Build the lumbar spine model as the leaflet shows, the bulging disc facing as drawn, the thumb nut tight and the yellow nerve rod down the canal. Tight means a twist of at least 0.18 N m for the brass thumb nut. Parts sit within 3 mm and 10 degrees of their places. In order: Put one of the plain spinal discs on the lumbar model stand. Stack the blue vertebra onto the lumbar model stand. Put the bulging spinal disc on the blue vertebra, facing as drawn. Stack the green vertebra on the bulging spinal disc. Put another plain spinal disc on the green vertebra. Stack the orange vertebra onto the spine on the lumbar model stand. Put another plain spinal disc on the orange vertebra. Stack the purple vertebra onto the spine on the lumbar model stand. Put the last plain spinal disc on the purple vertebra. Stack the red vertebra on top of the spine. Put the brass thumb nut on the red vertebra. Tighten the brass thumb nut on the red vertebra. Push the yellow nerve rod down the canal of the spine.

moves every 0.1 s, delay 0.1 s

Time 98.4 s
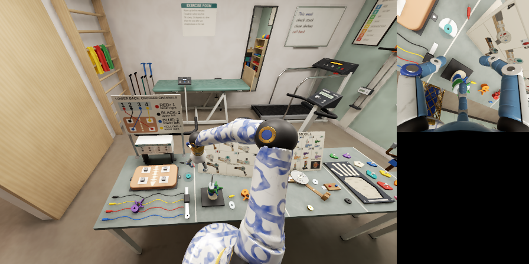C537 R503657383502596526598493519071t500456646i538522646m462522646e551554317

R536511529510483503500
R546517520507483498500
R551521512504485493500
R553524506502487491500e524512499
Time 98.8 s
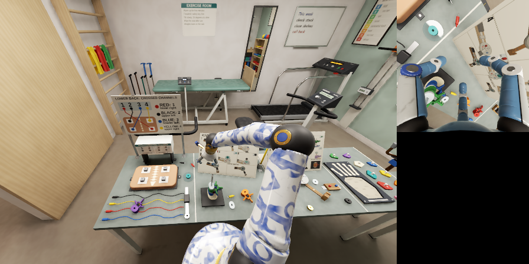C537 R521664393497594535591488541071t500456646i538522646m462522646e562558316

R552524502499487491500e526514500
R552524496496487492500e527515498
R549524490494487492500e527516497
R547525482490486493500
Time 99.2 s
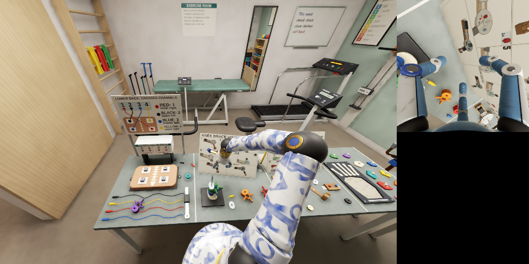C537 R542674391502595530579480558071t500456646i538522646m462522646e573565315

R545525475487486494500
R542524470484486495500
R539524468483487495500
R537524469483487497500e522522497
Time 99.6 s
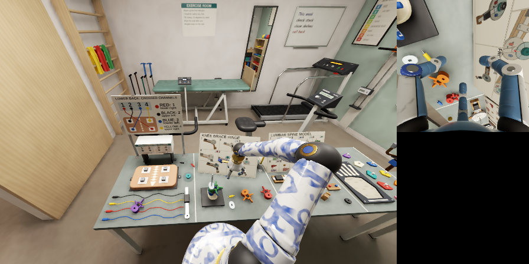C537 R558683380504599512566488574071t500456646i538522646m462522646e582570314

R535522470484488498500e520522497
R528518476487490499500e515518498
R520513482490493499500
R511506491495496499500
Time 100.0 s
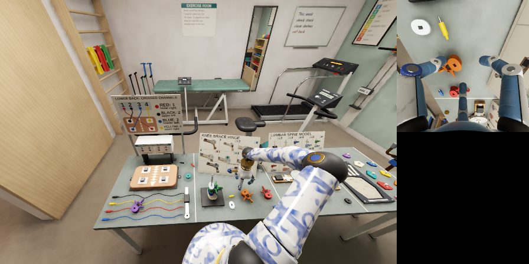C537 R571692368505600492553504585071t500456646i538522646m462522646e590579312

R504502497
hold
hold
R501510499500501500500
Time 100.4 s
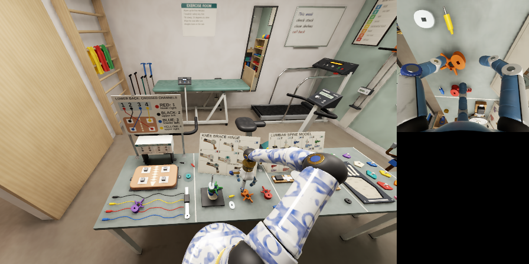C537 R573693366506599490551506586071t500456646i538522646m462522646e591580312

R503520498500502500500
R503521498500502500500
R502517499
R501514500e503511504
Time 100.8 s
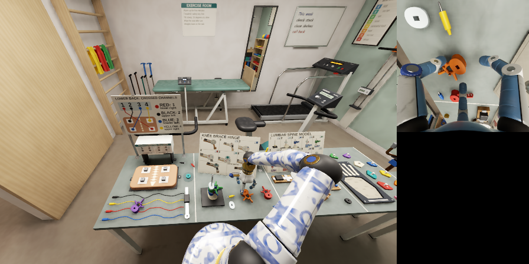C537 R574700365506599489553506585071t500456646i538522646m462522646e591584314

R500513500
R500513500
R499512500
R499508500
